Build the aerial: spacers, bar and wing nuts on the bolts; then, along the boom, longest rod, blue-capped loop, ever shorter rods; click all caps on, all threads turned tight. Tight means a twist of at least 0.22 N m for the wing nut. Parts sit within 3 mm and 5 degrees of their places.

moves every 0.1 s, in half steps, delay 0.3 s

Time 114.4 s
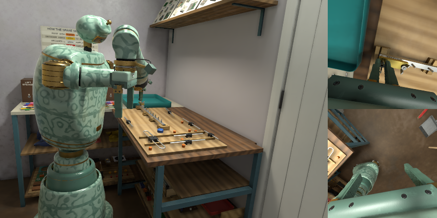C513 R471549420500600500487500401110e473527485 L458591689499600501538501407013e392528663

hold
hold
L501502498500546500500
L499502497500590500500e493518497
L499502497500608500500e495530496
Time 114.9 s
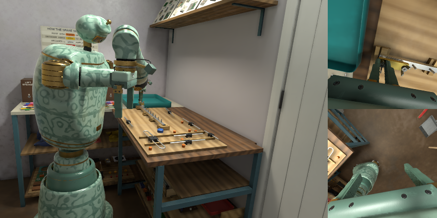C513 R471549420500600500487500401110e473527485 L458592689499600501538501407013e392529663

L499500497498608499500
L498500499500608500500e497526497
L496500499500608500500
L496500499500606500500e496522499
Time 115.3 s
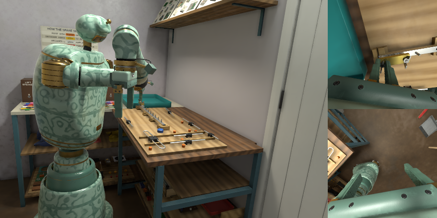C513 R471549420500600500487500401110e473527485 L458593688500600501486501401013e391532663

L496500499500606500500
L498500499500608500500e498526495
L497500501500608500500e498532493
L497500501500606500500
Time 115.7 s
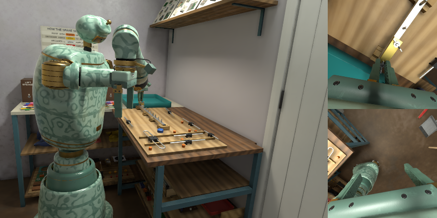C513 R471549420500600500487500401110e473527485 L458593688501600500425500434013e390537662

L497500501499592497529e502524494
L499500502500514500500
L500500504500428500500e500482504
L501500503500388500500e500474506
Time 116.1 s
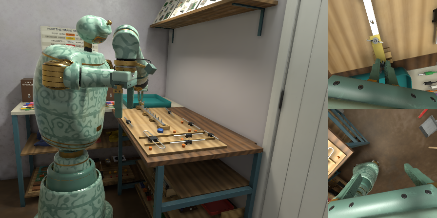C513 R471549420500600500487500401110e473527485 L458593688500600499402500519013e391542661

L500498500500382500500e498472506
L500498500500382500500e498476506
L500498500500380500500
L500500500500382500500e500472504
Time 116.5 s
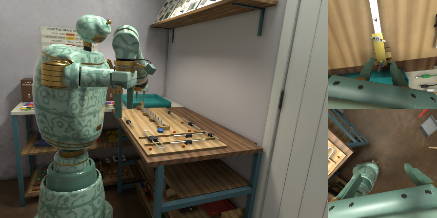C513 R471549420500600500487500401110e473527485 L458593689500600499401500488042e391540662

L501500498500382500500e501478503
L498498499498382499500
L498498499498382499500e499476502
L500498500500382500500
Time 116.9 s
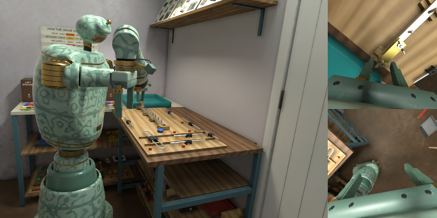C513 R471549420500600500487500401110e473527485 L458593689500600500438500422042e390534663

L498500499500382500500e504478501
L500500500500382500500
L500500500500380500500e504478501
L500498500498380499500
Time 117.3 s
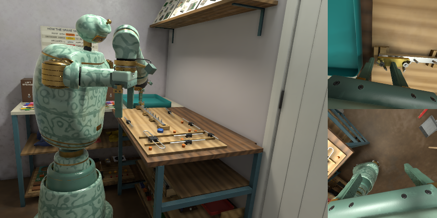C513 R471549420500600500487500401110e473527485 L458593689500600500533500405042e391529663

L498498499498398499460e504486501
L498500499500482500460
L500500500501570498467
L500500500500612500500e494522498
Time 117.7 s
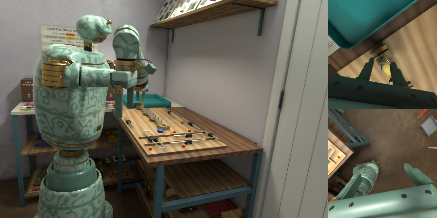C513 R471549420500600500487500401110e473527485 L458593689499600500594500467042e392523664

L500500500500618500500
L500500500500620500500e494528498
L500500500501620498500
L501500498501618498500e494524498
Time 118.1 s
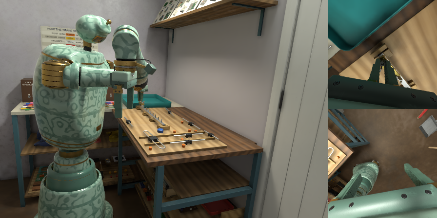C513 R471549420500600500487500401110e473527485 L458593689500600500582500442013e391525663

L501498498500618500500e499528497
L500498500502620501500
L500500500500620500500e499526497
L501498498500618500500e501530498
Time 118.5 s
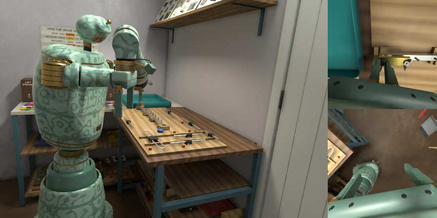C513 R471549420500600500487500401110e473527485 L458593689500600500517500401013e390531663

L501498498501618498500
L501500498500620500500e500526496
L501498498500620500500e502532494
L499498497500618500500
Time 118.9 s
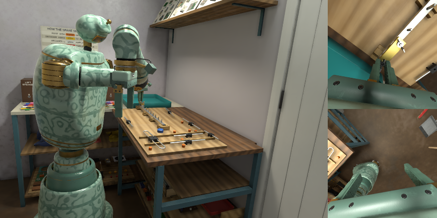C513 R471548420500600500487500401110e473527485 L458593689500600499426499433013e391536662

L499498497500602500529e504524495
L499498497498520499500
L498498499498432499500
L498500499500388500500e496474505
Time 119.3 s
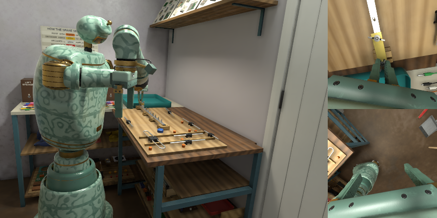C513 R471549420500600500487500401110e473527485 L458593689500600500401500516013e391542662

L500500500500380500500
L500500500500382500500e499476504
L500498500500382500500
L500498500500382500500e503478503
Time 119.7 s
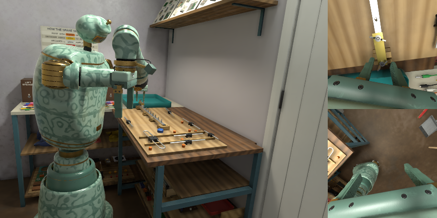C513 R471549420500600500487500401110e473527485 L458593689500600499401500488042e391540662

L500500500500382500500
L500500500500380500500e499478502
L498498499500382500500
L498498499498382499500e503476503
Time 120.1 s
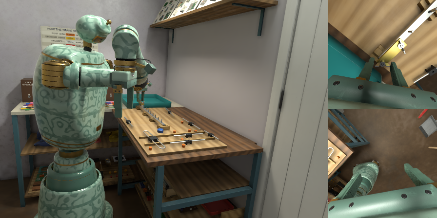C513 R471549420500600500487500401110e473527485 L458593689500600500447500415042e391534663

L500500500498382499500
L500500500500382500500e502478501
L498500499500382500500
L501498498500382500500e502480501
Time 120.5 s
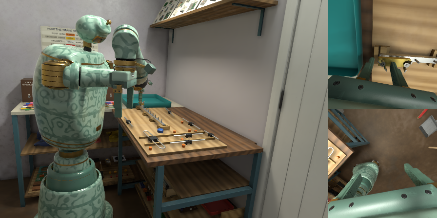C513 R471549420500600500487500401110e473527485 L458593689500600500533500406042e391529663

L500498500500390500460
L498500499500430500460
L498500499500474500460
hold
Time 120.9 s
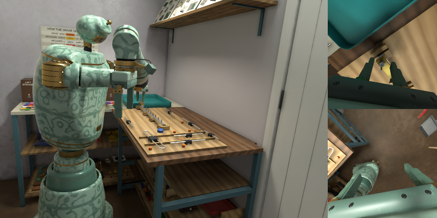C513 R471549420500600500487500401110e473527485 L458593689499600500590500456042e392524664

hold
hold
L500498500500550500500e496516499
L500498500500598500500
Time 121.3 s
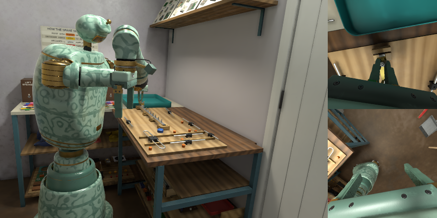C513 R471549420500600500487500401110e473527485 L458593689499600500600501497012e392522664

L500498500500616500500e494524498
L498498499500616500500
L498498499500616500500e494526498
L500498500500616500500
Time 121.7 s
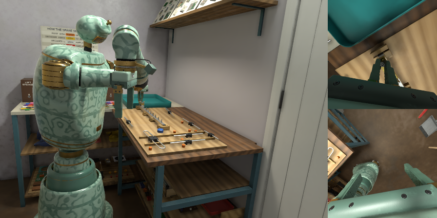C513 R471549420500600500487500401110e473527485 L458593689499600500588501452012e392524663

L500498500500616500500e496522499
L498498499500618500500e494524498
L498498499500618500500e499526497
L498498499500616500500
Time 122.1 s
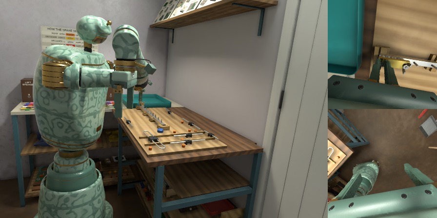C513 R471549420500600500487500401110e473527485 L458593689500600500520500402012e391529663

L500498500500616500500e499530497
L500498500500616500500
L498498499501616498500e501524496
L498498499501616498500e501526496
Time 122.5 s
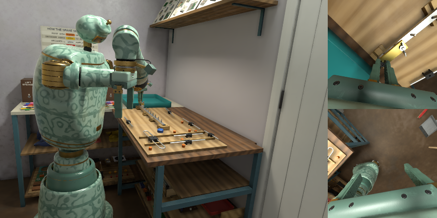C513 R471549420500600500487500401110e473528485 L458593689500600499446499416012e391534663

L500498500500616500500e504530495
L500498500500600500530
L498498499500518500500
L498498499500430500500e497488501
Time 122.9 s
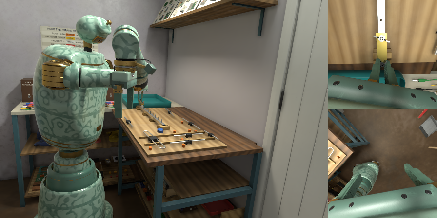C513 R471549420500600500487500401110e473527485 L458593689500600499400500499012e391540662

L501498498500390500500
L500500500500380500500e494474504
L500500500500380500500
L503498499500382500500e499474504
